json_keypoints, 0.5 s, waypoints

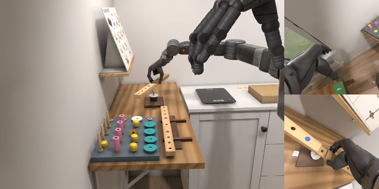R 523 -625 125, -4 -10 -99, 94 -35 0, 27, tips 15 25 124, 24 68 125, 6 68 125, -10 42 56, -22 42 51. L 366 328 443, 0 0 -100, -100 0 0, 96, tips 15 12 123, 21 -106 124, 4 -106 125, -13 -107 122, -28 -104 102. Base. Camera 472 685 526, 10 -93 -34, -100 -8 -5
{"right": {"points": [527.9, -613.1, 243.9, 500.9, -616.8, 124.7, 545.4, -633.3, 124.6], "thumb": [15.3, 25.4, 124.1], "index": [24.2, 67.8, 125.4], "middle": [6.4, 67.8, 125.0], "ring": [-10.5, 42.4, 55.9], "little": [-22.1, 41.7, 50.7]}, "left": {"points": [365.9, 327.4, 562.8, 307.8, 327.6, 442.8, 423.8, 327.8, 442.8], "thumb": [15.0, 12.0, 123.1], "index": [21.1, -105.6, 124.2], "middle": [4.0, -106.2, 125.3], "ring": [-12.6, -106.9, 121.5], "little": [-28.2, -104.4, 102.2]}, "base": [0.0, 0.0, 0.000]}

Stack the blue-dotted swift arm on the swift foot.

{"right": {"points": [530.2, -619.0, 240.1, 510.8, -625.4, 120.8, 541.5, -637.0, 120.9], "thumb": [19.9, 67.3, 104.4], "index": [21.3, 46.7, 118.3], "middle": [4.9, 47.7, 116.9], "ring": [-10.7, 42.6, 55.8], "little": [-21.8, 41.7, 50.6]}, "left": {"points": [365.4, 327.7, 563.0, 307.4, 327.8, 443.0, 423.4, 328.0, 443.0]}, "base": [0.0, 0.1, 0.000]}
